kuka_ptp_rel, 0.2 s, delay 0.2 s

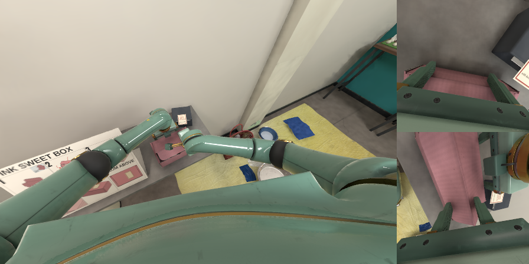R joints 35 17 -75 99 36 -87 -7, 400 16 946, 49 17 -85, 80 29 52, 46. L joints 44 8 -65 57 54 -84 -88, 502 112 879, 23 7 -97, 34 -94 1, 110. Torso joints 505. Base. Head -10 58. Camera 80 7 1531, 53 -10 -84, -17 -98 1

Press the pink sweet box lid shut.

R: PTP_REL {A1 0.07, A2 -0.16, A3 -0.10, A4 -0.60, A5 -0.18, A6 0.54, A7 -0.20}
R: GRIP(45.5)
L: PTP_REL {A1 0.01, A2 -0.01, A3 0.00, A4 -0.06, A5 0.01, A6 0.04, A7 -0.05}
L: GRIP(110.0)
